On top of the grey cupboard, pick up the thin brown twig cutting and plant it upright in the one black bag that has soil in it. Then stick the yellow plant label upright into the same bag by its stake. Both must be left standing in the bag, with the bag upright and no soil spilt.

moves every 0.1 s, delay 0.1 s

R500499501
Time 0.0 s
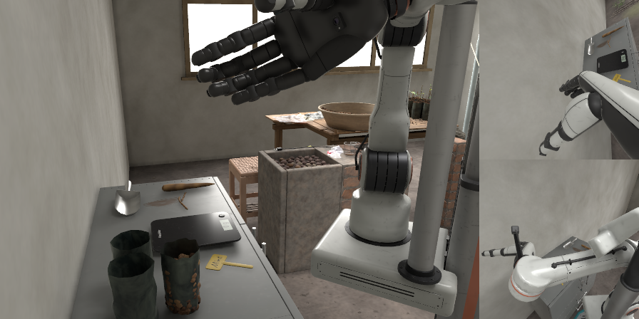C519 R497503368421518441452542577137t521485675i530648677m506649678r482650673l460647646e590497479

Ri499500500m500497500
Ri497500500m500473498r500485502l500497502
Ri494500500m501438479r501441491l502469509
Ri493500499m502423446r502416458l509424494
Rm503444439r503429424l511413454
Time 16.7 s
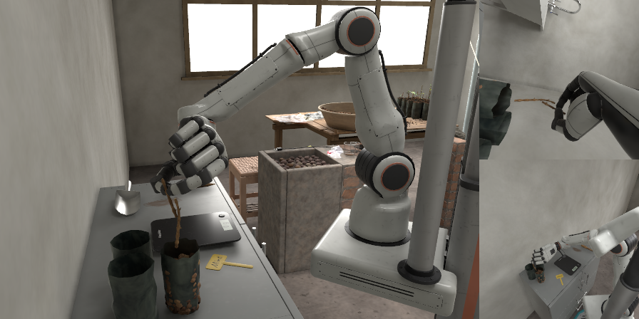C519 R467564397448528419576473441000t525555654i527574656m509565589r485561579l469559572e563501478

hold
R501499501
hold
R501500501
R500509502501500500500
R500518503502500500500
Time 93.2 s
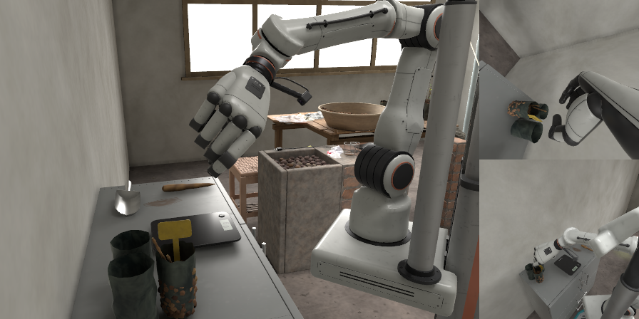C519 R484560410439579497505500400018t524539654i524594656m509562606r486557593l470555585e610499491

hold
hold
hold
hold
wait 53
done
